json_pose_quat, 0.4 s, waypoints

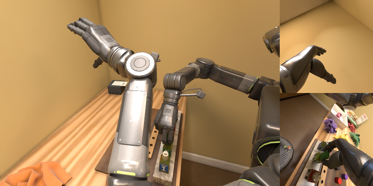R 365 148 140, 0 -2 -100, -26 96 -2, 22, tips 14 29 124, 23 67 125, 6 65 125, -10 43 56, -22 42 51. L 604 274 488, 94 0 -34, -34 0 -94, 96, tips 15 12 123, 21 -106 124, 4 -106 125, -13 -107 122, -28 -104 102. Camera 199 528 574, 55 -68 -49, -78 -62 -2
{"right": {"position": [0.365, 0.148, 0.140], "rotation": [0.001, -0.132, 0.991, -0.009], "gripper": 0.022, "thumb": [0.014, 0.029, 0.124], "index": [0.023, 0.067, 0.125], "middle": [0.006, 0.065, 0.125], "ring": [-0.010, 0.043, 0.056], "little": [-0.022, 0.042, 0.051]}, "left": {"position": [0.604, 0.274, 0.488], "rotation": [0.407, -0.579, 0.579, -0.406], "gripper": 0.096, "thumb": [0.015, 0.012, 0.123], "index": [0.021, -0.106, 0.124], "middle": [0.004, -0.106, 0.125], "ring": [-0.013, -0.107, 0.122], "little": [-0.028, -0.104, 0.102]}}

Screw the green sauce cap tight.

{"right": {"position": [0.364, 0.148, 0.139], "rotation": [-0.003, 0.214, 0.977, -0.009], "gripper": 0.007, "thumb": [0.016, 0.041, 0.121], "index": [0.023, 0.062, 0.124], "middle": [0.006, 0.059, 0.123]}, "left": {"position": [0.604, 0.275, 0.487]}}
